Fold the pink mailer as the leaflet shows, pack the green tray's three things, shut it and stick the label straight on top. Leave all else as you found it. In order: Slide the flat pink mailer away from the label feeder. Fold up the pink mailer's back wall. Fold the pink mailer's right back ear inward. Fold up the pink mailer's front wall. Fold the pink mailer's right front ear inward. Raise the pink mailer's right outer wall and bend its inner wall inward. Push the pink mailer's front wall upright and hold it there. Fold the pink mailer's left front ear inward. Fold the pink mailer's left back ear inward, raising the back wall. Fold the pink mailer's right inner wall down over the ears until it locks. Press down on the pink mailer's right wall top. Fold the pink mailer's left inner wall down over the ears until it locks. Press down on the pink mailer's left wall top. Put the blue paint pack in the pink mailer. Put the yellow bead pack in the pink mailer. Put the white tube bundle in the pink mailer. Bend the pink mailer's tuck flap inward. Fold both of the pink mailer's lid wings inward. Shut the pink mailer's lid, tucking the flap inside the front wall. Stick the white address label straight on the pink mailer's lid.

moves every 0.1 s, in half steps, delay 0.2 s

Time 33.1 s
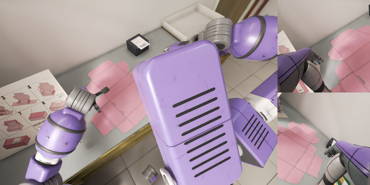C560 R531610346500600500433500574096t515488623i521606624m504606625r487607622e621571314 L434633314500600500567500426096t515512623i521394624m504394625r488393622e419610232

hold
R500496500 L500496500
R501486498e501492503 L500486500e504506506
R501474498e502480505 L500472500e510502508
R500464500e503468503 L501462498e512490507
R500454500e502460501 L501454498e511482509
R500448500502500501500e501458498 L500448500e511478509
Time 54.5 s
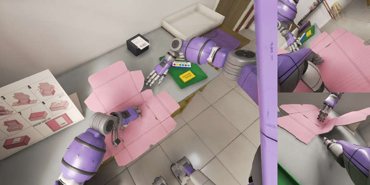C560 R524663366500600500417500444030t555604575i527643597m505654602r482644597e586593328 L480658297493600506419498441096t515512623i521396625m504394625r487393622e437608212

L499520498i500499500
L499522496
L499522496
Lm500500502
hold
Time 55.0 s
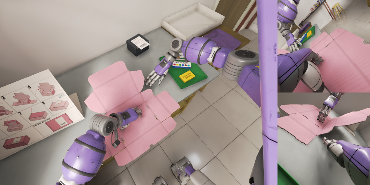C560 R524663365500600500417500444030t555604575i527643597m505654602r482644597e586593328 L480659297495600508419501441096t515512623i521394624m504393624r487393622e437609211

hold
hold
Lm500500502
R499502504 Lt500499500
hold
R497502503 Lm500499502
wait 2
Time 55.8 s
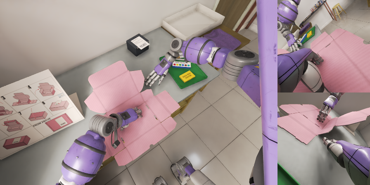C560 R524663366500600500417500444030t555604575i527643597m505654602r482644597e586593328 L480659297496600509419502441096t515513623i521394624m504394625r487393622e437609211

Lm500499502
hold
Lt501498500
hold
Lm501500502
Lt501497501
Lt501496501
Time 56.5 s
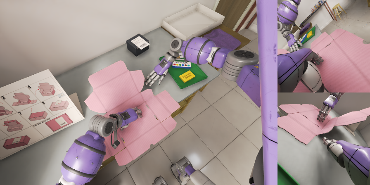C560 R524663366500600500417500444030t555604575i527643597m505654602r482644597e585593328 L480659297496599509419502441096t516511623i521394624m504393626r487393622e437609211

Lt500495501
hold
Lt500497501
Lm500501501
L501518496
L501508496
L501500498e496490509
L501494498t500501500
L493492494t500504499m501502500
L471492484t500504499
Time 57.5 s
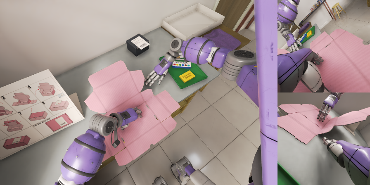C560 R524663366500600500417500444030t555604575i527643597m505654602r482644597e585593328 L480659296495600507419500441096t516507624i521394624m504393626r487393622e437608211

L457498476500502500500m500500499
L470506482500502500500t500502500
L489512493
L498514499
L498516499
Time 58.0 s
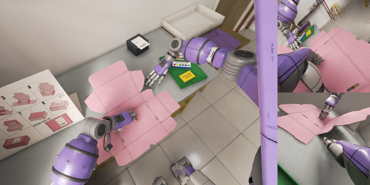C560 R524663366500600500417500444030t555604575i527643597m505654602r482644597e585593328 L473658292494600507419499442096t515513623i521394624m504394626r487393622e435606207

L499520498
L499524498
Lm499500501
hold
hold
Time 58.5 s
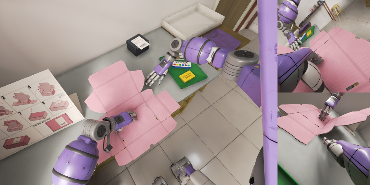C560 R524663366500600500417500444030t555604575i527643597m505654602r482644597e585593328 L473659293495600509419501442096t515513623i521394624m505394624r487393622e435606206

R488504468500502500500 Lt500499500
R480504435
R500506428e566494494 Lm498500502
R524502440e568488493
R530488448
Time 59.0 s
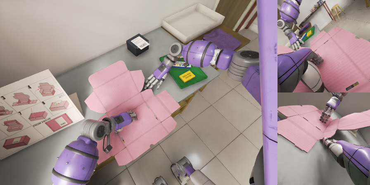C560 R522664357500600500417500444030t555604575i527643597m505654602r482645597e591594328 L473659293496599509419502442096t515513623i521394624m504394624r487393622e435606206

R522476448 Lt500498501
R513468443
R505468439496500499500 L499520498m498499502
R503480449487500493500
R503498464479502486500i501501499m500499501 Lm499499502
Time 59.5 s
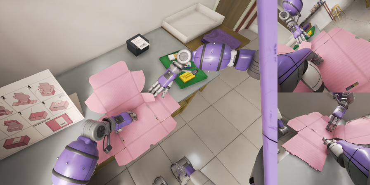C560 R528658342500600501417500445029t555604575i526643598m505654602r482645597e607590326 L473659293496599509418502442096t515513623i521394624m504394625r487393622e435606206

R503504472473502485500 Lt500498500
R501502473471502484500 Lm499500502
R500496475473502483500m501501498e473500508
R498494475475502483500e475498508
R483494471484502490500m501502497e478500507 Lt501499500
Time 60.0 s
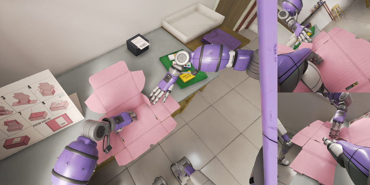C560 R529657331512597480415500447029t555604575i527644597m504651604r482645597e606590326 L473659292496599509418502442096t515512623i521394624m504393625r487393622e435606206

R465496468m501502497
R455502474 Lt501498500
R449510483501500502500m501501499 Lt501497501
R446520492513504507500m500501500r500500501 Lt501496501
R451528498523506514500
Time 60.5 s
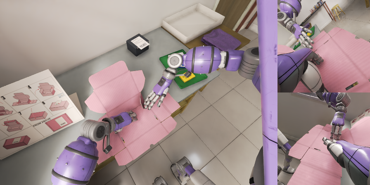C560 R522656323518594471415500448030t555604575i527644597m505653601r482644598e599590328 L473659292496599510418502442096t515511622i521394624m504393625r487393622e435606206

R471520501518506511500m499500501r500501499 Lt501496501
R491502504
R498472506
R502446507r499501499e511470507
R504428509e514460508 Lm499501501
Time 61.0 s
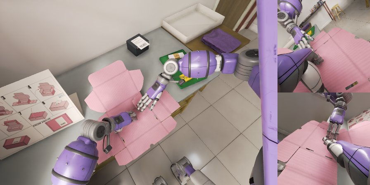C560 R514659323511598482413500451030t555604575i527644597m504654602r483645598e596592328 L473659292496599509419502442096t515510623i521394624m504393626r487393622e435606206

R511430505500500500500
R530454481501506504500 Lm499502501
R555484454502512509500r500499501
R571500434503516513500
R576506423503516513500
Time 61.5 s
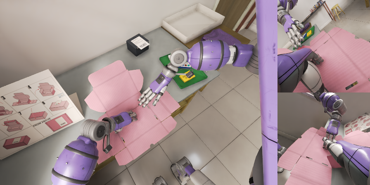C560 R519644320507598483411499454030t555604575i527644597m504654602r482646597e603585328 L473659293496599509418502442096t515510623i521394624m504393625r487393622e435606206

R564522421502520515500
R553538425499526518500 Lm499502502
R541550430499528518500
R536556433501528519500
R525542444500522515500 Lm499503502
